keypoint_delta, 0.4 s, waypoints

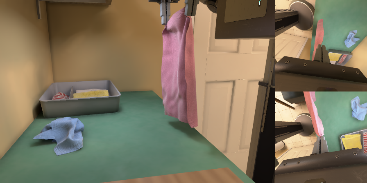R 100 -77 758, 3 98 -17, -98 0 -19, 2. L 138 -82 556, -4 98 21, -98 0 -18, 2. Base. Camera 301, 0 24 97, 100 0 0

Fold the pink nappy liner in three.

R499501500504499501495499499 L499504500505499501496499499 B500500500
